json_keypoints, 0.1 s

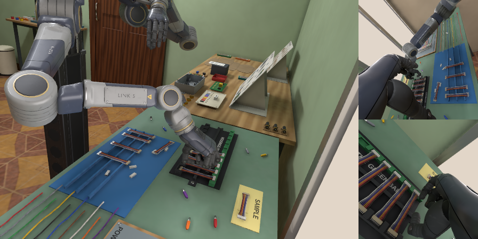R 540 -202 44, 2 0 -100, 98 17 2, 17, tips 17 25 106, 17 69 108, 7 44 74, -10 40 66, -21 39 60. L 249 39 319, 10 -24 -97, -37 89 -26, 96, tips 15 12 123, 21 -106 124, 4 -106 125, -13 -107 122, -28 -104 102. Base. Camera 633 -815 490, -24 87 -44, 94 33 12
{"right": {"points": [537.4, -201.4, 164.3, 521.9, -204.8, 43.9, 557.9, -198.4, 44.7], "thumb": [17.0, 25.1, 106.1], "index": [17.0, 69.4, 107.8], "middle": [6.6, 44.0, 74.0], "ring": [-10.1, 40.0, 65.8], "little": [-21.0, 39.3, 59.6]}, "left": {"points": [237.1, 68.1, 435.0, 226.9, 91.1, 304.1, 270.3, -12.3, 334.0], "thumb": [15.1, 12.0, 123.1], "index": [21.1, -105.7, 124.2], "middle": [4.0, -106.2, 125.3], "ring": [-12.5, -106.9, 121.5], "little": [-28.1, -104.4, 102.2]}, "base": [0.0, 0.0, 0.000]}

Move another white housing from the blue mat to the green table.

{"right": {"points": [502.1, -228.8, 164.1, 487.3, -236.1, 43.8, 519.8, -219.1, 44.4], "thumb": [17.4, 24.8, 106.3], "index": [17.7, 68.8, 107.8], "middle": [6.7, 43.9, 73.5], "ring": [-10.2, 40.2, 65.8], "little": [-21.4, 39.3, 58.9]}, "left": {"points": [237.0, 68.3, 434.7, 226.9, 91.3, 303.9, 270.2, -12.0, 333.7]}}
